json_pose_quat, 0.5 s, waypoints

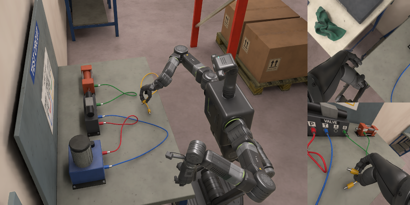R 410 -330 948, 17 13 -98, 67 -75 2, 11, tips 15 32 124, 24 59 125, 6 57 125, -10 43 56, -22 42 51. L 386 356 1113, 4 -69 -73, -19 -72 67, 32, tips 15 -23 124, 24 -70 126, 6 -70 125, -10 -41 66, -21 -39 59. Base. Camera 670 1119 2264, -16 -72 -67, -98 21 1
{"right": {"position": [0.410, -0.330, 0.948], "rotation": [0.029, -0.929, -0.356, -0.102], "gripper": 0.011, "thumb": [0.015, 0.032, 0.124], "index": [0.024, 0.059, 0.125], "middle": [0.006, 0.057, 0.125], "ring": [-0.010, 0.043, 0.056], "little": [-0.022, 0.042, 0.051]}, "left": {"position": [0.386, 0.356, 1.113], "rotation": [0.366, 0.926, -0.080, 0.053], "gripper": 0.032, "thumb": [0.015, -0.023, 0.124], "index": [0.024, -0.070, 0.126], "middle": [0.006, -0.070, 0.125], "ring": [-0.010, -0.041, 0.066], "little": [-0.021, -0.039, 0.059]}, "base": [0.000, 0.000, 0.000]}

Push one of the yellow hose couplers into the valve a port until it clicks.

{"right": {"position": [0.468, -0.342, 0.939], "rotation": [0.008, -0.990, -0.098, -0.105], "gripper": 0.000, "thumb": [0.017, 0.050, 0.118], "index": [0.022, 0.050, 0.122], "middle": [0.006, 0.048, 0.121], "little": [-0.021, 0.041, 0.051]}, "left": {"position": [0.385, 0.356, 1.113], "index": [0.025, -0.071, 0.126], "middle": [0.007, -0.070, 0.125], "ring": [-0.010, -0.041, 0.065], "little": [-0.021, -0.039, 0.060]}, "base": [0.000, -0.001, 0.000]}
